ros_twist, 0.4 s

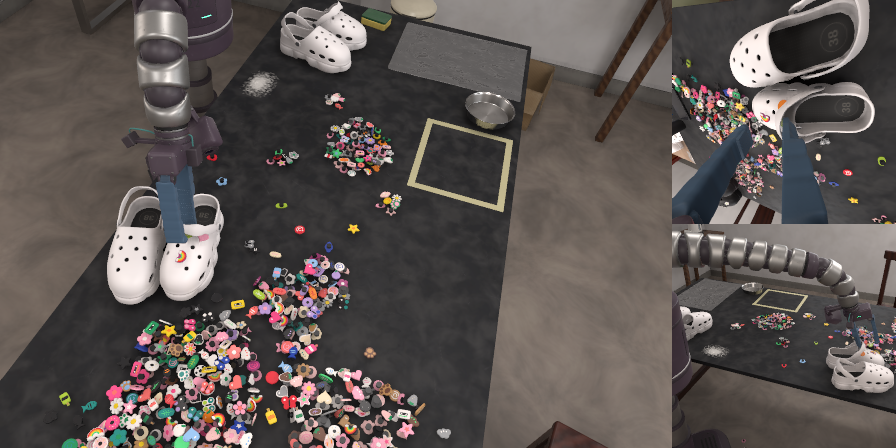R 825 -251 880, 36 -10 -93, -78 51 -36, 55. Camera 1534 -355 1733, -53 35 -77, 46 88 9

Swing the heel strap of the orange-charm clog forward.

twist: {linear: {x: -0.070, y: 0.038, z: 0.058}, angular: {x: -0.11, y: 0.11, z: 0.08}}
gripper: {position: 0.055}
